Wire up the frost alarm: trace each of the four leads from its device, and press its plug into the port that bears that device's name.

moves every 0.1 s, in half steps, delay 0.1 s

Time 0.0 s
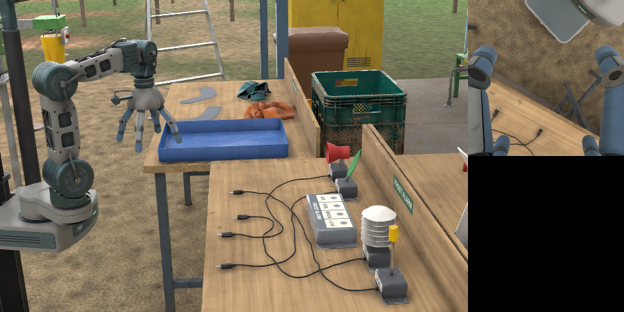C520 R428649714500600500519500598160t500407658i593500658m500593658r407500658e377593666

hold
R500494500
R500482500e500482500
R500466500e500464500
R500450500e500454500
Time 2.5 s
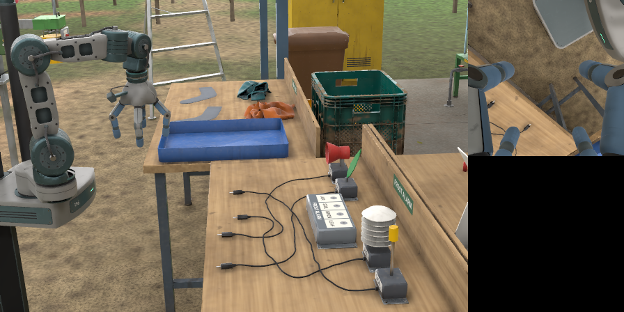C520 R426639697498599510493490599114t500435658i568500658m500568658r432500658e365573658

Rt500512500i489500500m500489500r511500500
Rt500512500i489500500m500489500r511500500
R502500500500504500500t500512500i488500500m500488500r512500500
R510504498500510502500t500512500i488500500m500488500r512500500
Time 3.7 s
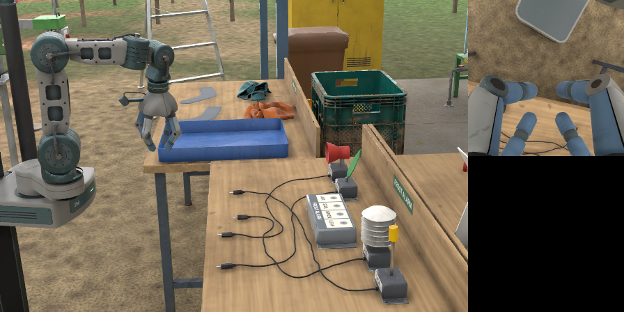C520 R440647691491599507552498586037t500473656i530500656m500530656r470500656e377573664

R550538462487584513500t500514494i476500489m500476489r524500489e555502524
R548542460485590515500t500519491i471500485m500471485r529500485e559504525
R542546456483596515500t500493503i509500504m500509504r491500504e561506525
R538548452481598515500i518500509r482500509e561508523
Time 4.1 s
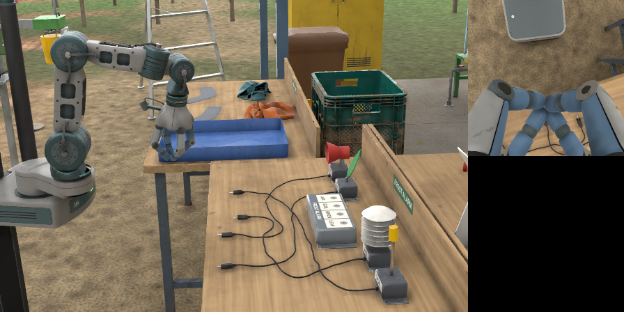C520 R450656682484599506592513538005t500487650i510500648m500511649r490500648e389574669

R528548451479600517500m500517508e561508523
R520548449475604519500e561510521
R510550450473604519500e559512519
R500550450471604519500e555514518
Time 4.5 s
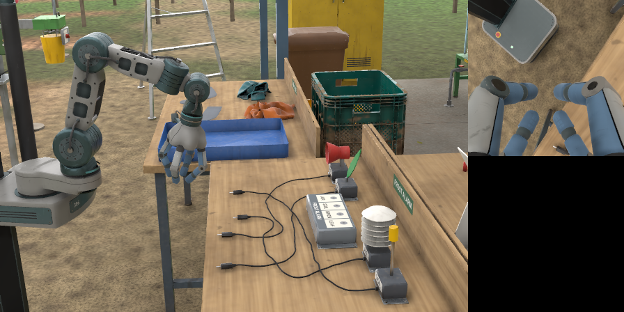C520 R455666672474596506589526463037t500472657i528500657m500528657r472500657e403576674

R488550454469602519500e551516516
R478548457469600521500e547516514
R468546461467596523500e542518510
R460542466467592523500e536518508
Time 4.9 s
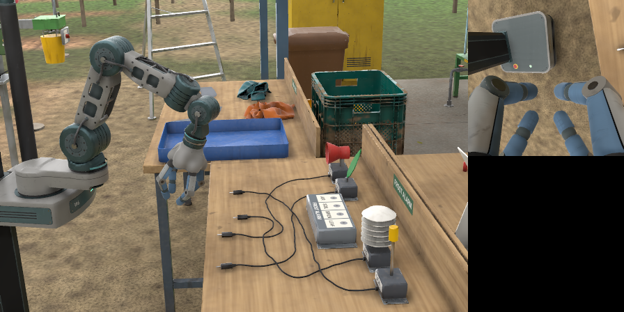C520 R451676662464593509535522409038t500472657i528500657m500528657r472500657e414579676

R453540472465588524500e530518507
R447536476467584525500e524520505
R445532482469578525500e520520503
R445528486469570523500e516518501
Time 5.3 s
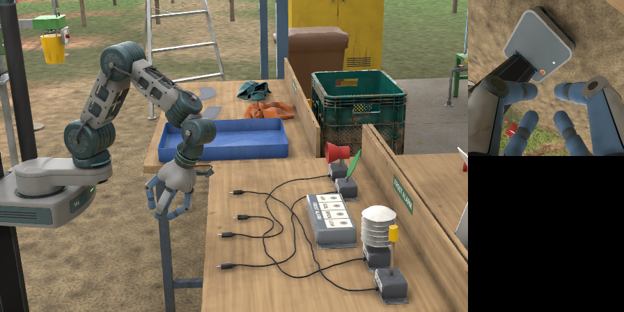C520 R441685656454588514470499405038t500472657i528500657m500528657r472500657e421583677

R444526492471564523500e512518501
R446522494473556523500e508516500
R450518498477548521500e506516500
R456514500479542519500e504514500
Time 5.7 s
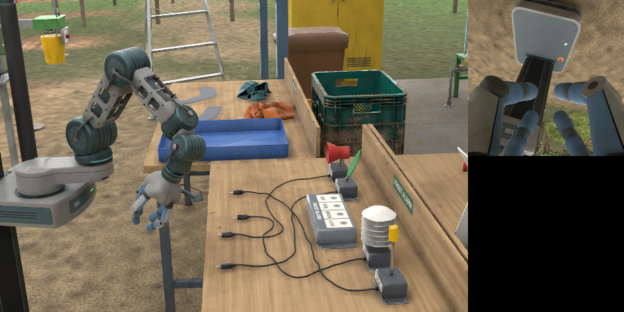C520 R429690655447583519433474430038t500472657i528500657m500528657r472500657e424587677

R462512502483536517500e502512498
R468510501487528513500e500510498
R476508501490518508500
R486504503494510506500
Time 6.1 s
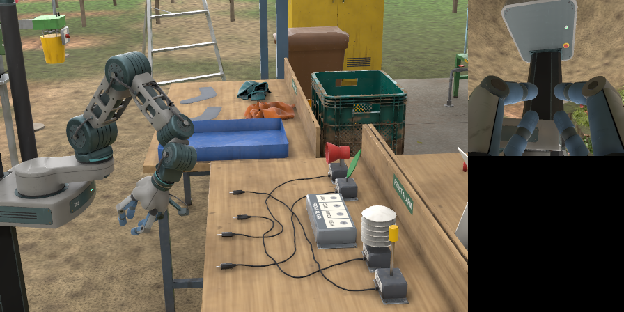C520 R421692655444579523422459452038t500472657i528500657m500528657r472500657e424590676

R494500500496506504500
hold
R500500500
hold
hold
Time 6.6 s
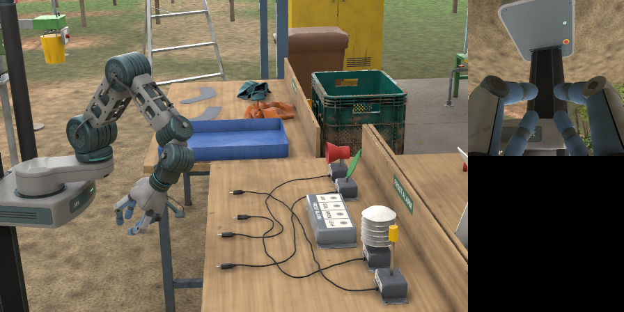C520 R420692655443579523421456456038t500472657i528500657m500528657r472500657e424590676

B503500503
B513500512
B525501524
B537501535
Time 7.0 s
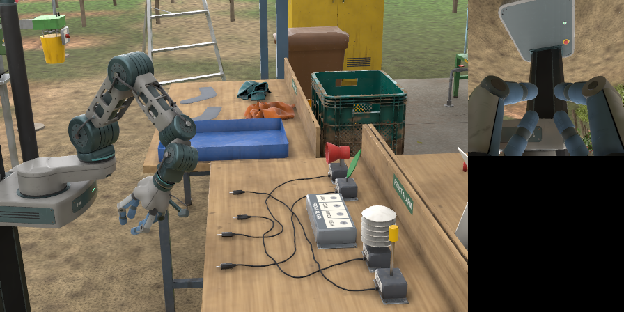C520 R424692656443579522422456454038t500472657i528500657m500528657r472500657e426590677

R502500502500498500500 B547502543
B555502550
B560503556
R502500502 B563504559
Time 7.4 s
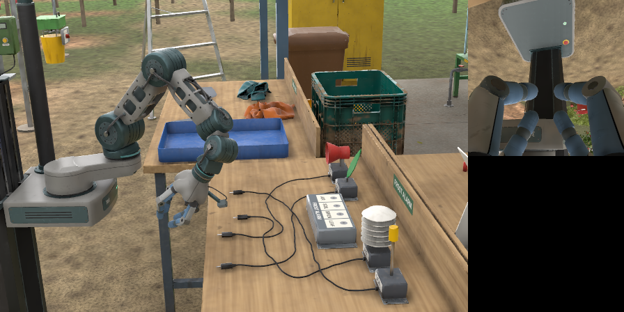C520 R450692667440579514430457444038t500472657i528500657m500528657r472500657e447590687

B564504560
B562503555
B557503550
B550502545
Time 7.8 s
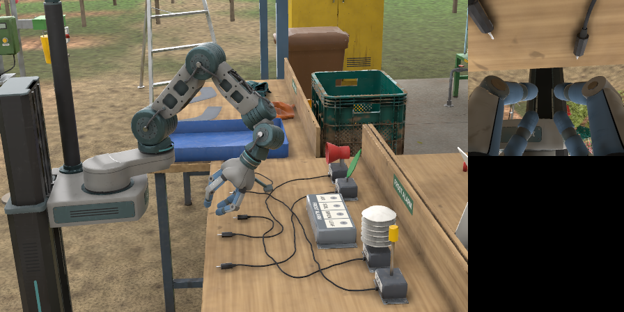C520 R481692685438579503441456432038t500472657i528500657m500528657r472500657e475590705

B541502537
B530501527
B518501516
R498500496
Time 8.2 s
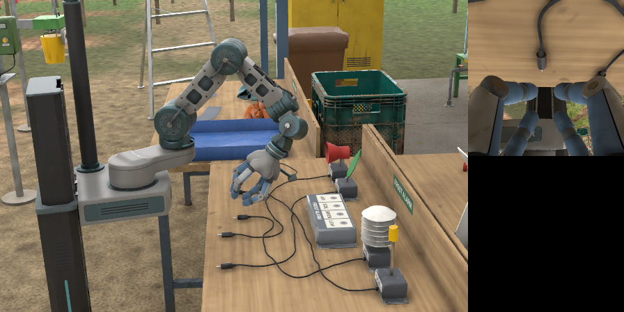C520 R498692699438579496449456426038t500472657i528500657m500528657r472500657e491590719

R498500496
hold
hold
hold
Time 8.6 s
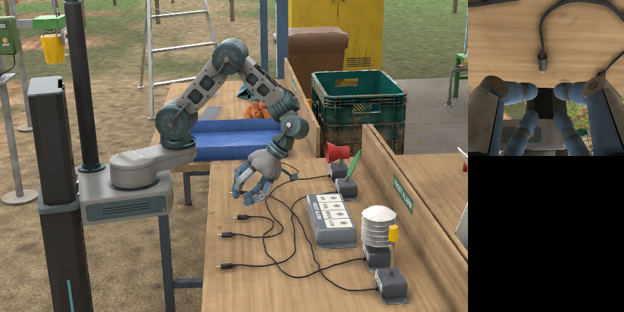C520 R498692699439579496448456426038t500472657i528500657m500528657r472500657e493590720

hold
R500516502500500506500 B500500500
R500532504499500514500
R502542504499500518500
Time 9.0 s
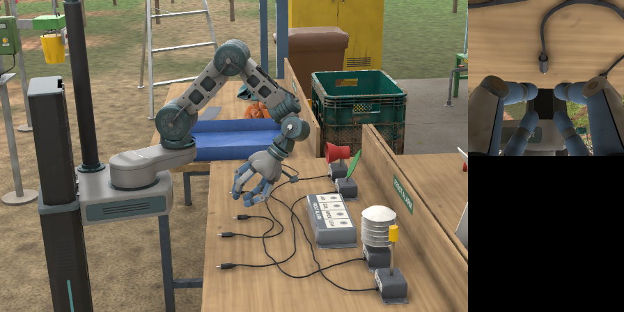C520 R498693699438578496449456426038t500472657i528500657m500528657r472500657e494592719

R500544506499500518500
R500542504501500516500
R500538504501500512500
R500528502
